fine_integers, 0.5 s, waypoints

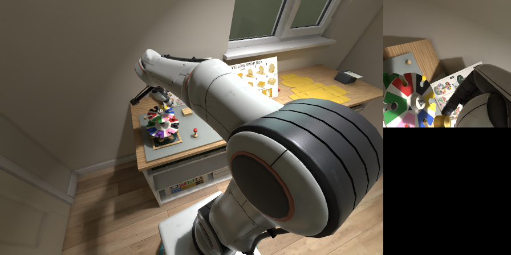R 591 -36 255, 6 -42 -90, 99 15 0, 11, tips 21 44 176, 22 88 178, 10 64 89, -15 61 80, -31 59 72. Camera 13 121 688, 62 -31 -72, -44 -90 0
59103,-3562,25468,18147,21019,-4053,1061,2145,4367,17613,2215,8763,17763,952,6353,8933,-1465,6109,7955,-3096,5916,7221

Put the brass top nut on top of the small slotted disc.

60325,-729,25417,17666,21415,-3858,0,2352,6042,17138,2440,7321,17314,944,6305,8953,-1466,6103,7953,-3020,5891,7275
